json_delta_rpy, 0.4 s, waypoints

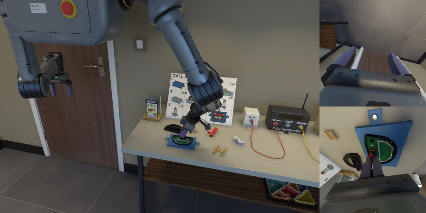R 340 -327 802, 22 38 -90, -97 0 -24, 9. L 340 391 957, 0 0 -100, -9 100 0, 94. Base. Camera -613 -436 1416, 88 22 -43, 25 -97 1

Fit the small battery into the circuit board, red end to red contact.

{"right": {"position": {"x": -1.0, "y": 2.3, "z": -6.0}, "rotation": {"roll": -4.0, "pitch": -0.1, "yaw": 0.2}, "grip": 0.00}, "left": {"position": {"x": -0.1, "y": 0.3, "z": 0.1}}, "base": {"forward": -0.1, "left": 0.1, "turn_left": 0.0}}
